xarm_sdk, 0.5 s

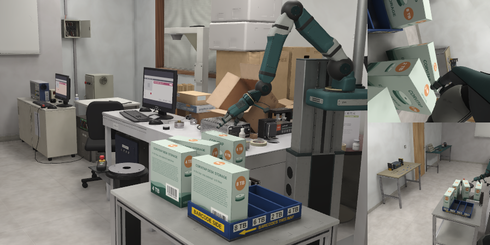R -42 -496 310, -51 -28 -81, 47 -88 1, 70, tips 15 -12 123, 15 104 124, 6 43 74. Base. Camera 1796 -1134 696, -96 22 -19, 23 97 1
arm.set_servo_cartesian([-41.8, -495.9, 310.2, 179.5, 35.7, 27.5])
arm.set_gripper_position(622)
arm.move_thumb(14.6, -11.6, 123.2)
arm.move_index(15.1, 103.9, 124.3)
arm.move_middle(6.4, 43.2, 74.0)
base.move(0.0, 0.0, 0.0)

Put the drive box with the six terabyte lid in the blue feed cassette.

arm.set_servo_cartesian([-55.7, -485.1, 298.4, 179.7, 37.5, 27.2])
arm.set_gripper_position(625)
arm.move_thumb(14.7, -12.1, 123.1)
arm.move_index(15.1, 105.5, 124.0)
arm.move_middle(6.5, 43.4, 73.6)
